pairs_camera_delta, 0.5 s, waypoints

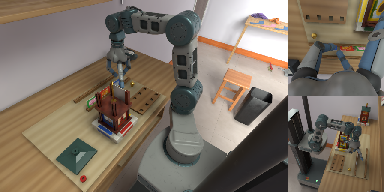R -133 -117 819, -7 73 68, -97 11 -22, 12, tips 0 -16 158, 129 0 133, 0 16 157, -126 0 136. Base. Camera 655, 8 -72 -68

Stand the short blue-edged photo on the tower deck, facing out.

position x=-21 y=-3 z=+85 rotation rx=-3.5 ry=+29.7 rz=+28.8 grip=+1 thumb thumb_x=+0 thumb_y=+0 thumb_z=+0 index index_x=+0 index_y=+0 index_z=+0 middle middle_x=+0 middle_y=-1 middle_z=+0 ring ring_x=+0 ring_y=+0 ring_z=+0 | base forward=+0 left=+0 turn_left=+0.0
